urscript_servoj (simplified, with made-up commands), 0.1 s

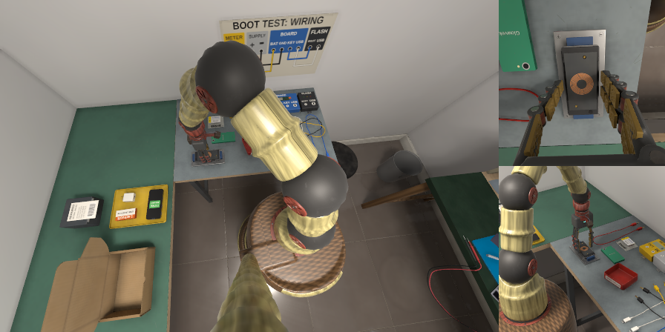R joints -32 19 33 97 0 31 -50, 481 284 48, 0 0 -100, -99 13 0, 62. Torso joints 262. Camera 33 181 878, 37 -10 -92, -24 -97 0
servoj([-0.5610, 0.3378, 0.5686, 1.6845, 0.0009, 0.5486, -0.8780])
rq_move(136)
set_torso([0.262])

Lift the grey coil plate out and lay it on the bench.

servoj([-0.5604, 0.3405, 0.5673, 1.6814, 0.0003, 0.5525, -0.8781])
rq_move(179)
